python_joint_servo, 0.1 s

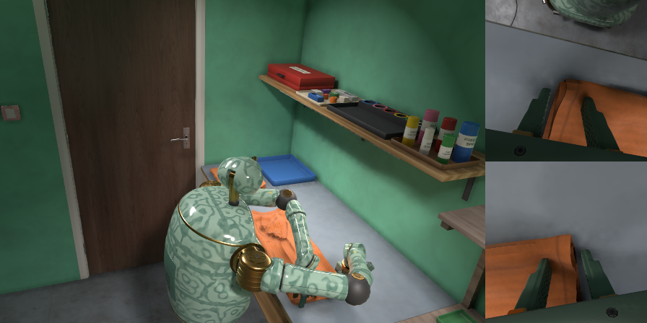R joints 96 31 -101 87 -116 85 31, 548 -138 16, 0 9 -100, 2 -100 -9, 38. L joints 103 -17 -111 88 119 -88 129, 349 -124 15, 0 9 -100, 0 100 9, 39. Torso joints 251. Base. Camera -287 -1055 1107, 33 85 -42, 94 -34 5
right.servo_j([1.677, 0.534, -1.766, 1.522, -2.028, 1.482, 0.544])
right.gripper.move(0.038)
left.servo_j([1.798, -0.291, -1.936, 1.530, 2.079, -1.529, 2.251])
left.gripper.move(0.039)
torso.move(0.251)
base.move(0.000, 0.000, 0.000)

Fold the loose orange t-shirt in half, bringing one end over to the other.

right.servo_j([1.674, 0.527, -1.766, 1.517, -2.029, 1.481, 0.546])
right.gripper.move(0.035)
left.servo_j([1.796, -0.286, -1.939, 1.535, 2.074, -1.527, 2.250])
left.gripper.move(0.036)
